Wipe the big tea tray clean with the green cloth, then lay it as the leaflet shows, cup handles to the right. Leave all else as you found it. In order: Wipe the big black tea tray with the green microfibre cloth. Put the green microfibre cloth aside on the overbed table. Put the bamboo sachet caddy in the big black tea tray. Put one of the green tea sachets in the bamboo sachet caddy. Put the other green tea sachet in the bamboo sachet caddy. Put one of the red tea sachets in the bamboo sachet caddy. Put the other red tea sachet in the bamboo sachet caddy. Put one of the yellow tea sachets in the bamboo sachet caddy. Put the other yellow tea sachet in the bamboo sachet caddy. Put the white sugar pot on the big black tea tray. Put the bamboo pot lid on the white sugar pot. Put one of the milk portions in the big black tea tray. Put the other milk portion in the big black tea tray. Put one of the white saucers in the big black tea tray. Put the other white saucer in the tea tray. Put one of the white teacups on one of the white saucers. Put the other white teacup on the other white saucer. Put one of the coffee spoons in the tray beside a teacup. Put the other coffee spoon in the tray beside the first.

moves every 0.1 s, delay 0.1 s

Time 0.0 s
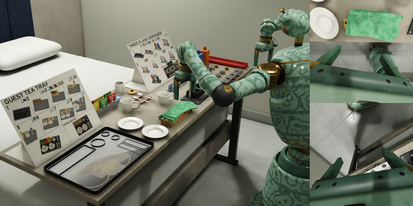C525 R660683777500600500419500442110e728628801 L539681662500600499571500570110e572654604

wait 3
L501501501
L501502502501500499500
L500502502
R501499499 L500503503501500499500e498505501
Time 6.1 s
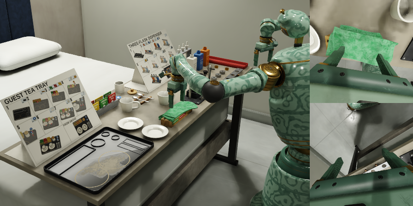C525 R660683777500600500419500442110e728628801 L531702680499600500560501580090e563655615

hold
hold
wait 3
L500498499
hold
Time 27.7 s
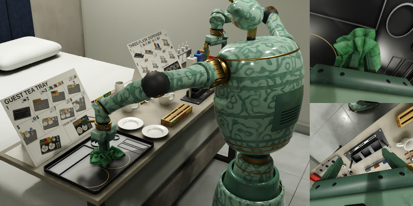C525 R582661736500600500419500442110e653606753 L453715591500600499554501584015e502621555

L515503523
L509503513
hold
hold
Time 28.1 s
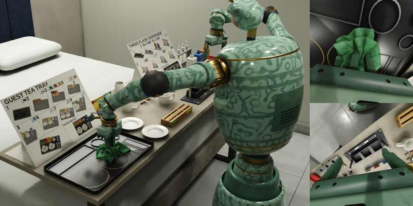C525 R582661736500600500419500442110e653606753 L457715596500600499554501584015e501621556

hold
R492506490499506499470 L502490503
R484513480498512499500 L502478503
R478517473497515499500 L501470501
R476518469497517499500 L501467500
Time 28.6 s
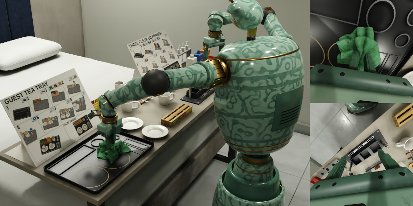C525 R578665731501600498413500451080e645609753 L457710597500600500555500584015e504618554

R475520467497518499500 L500467500e510492493
R475520467496518499500 L500468500
R475520468496518500500 L500468500
R474520468496518500500 L501467500500499500500
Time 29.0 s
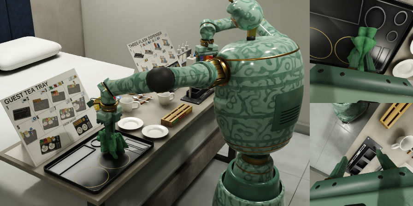C525 R567673717503600492403501476080e630616752 L457696597500600500555500584015e508614552

R474520467496518500500 L500464501
R474520467496518501500 L499461502
R474520468497518501500 L496456506e502492502
R473520468497518501500 L493453511501499499500e496494506
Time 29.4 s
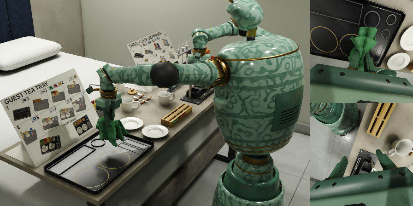C525 R556682703500599487400501503080e616624747 L457680598500600499554501584015e510609552

R473520468496518502500 L489454515
R473520468496518502500 L488460518
R474520468496518502500 L490475516
R473521468497518502500 L492489512
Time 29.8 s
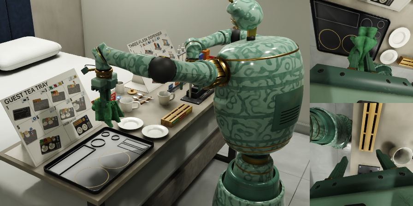C525 R545690690496598482404501529080e605634740 L452662604501600500554500584015e506606557

R473523469497518503500 L495498506
R476524472497517503500 L498500502
R482522479498512503500
R489518487499508502500e493519489
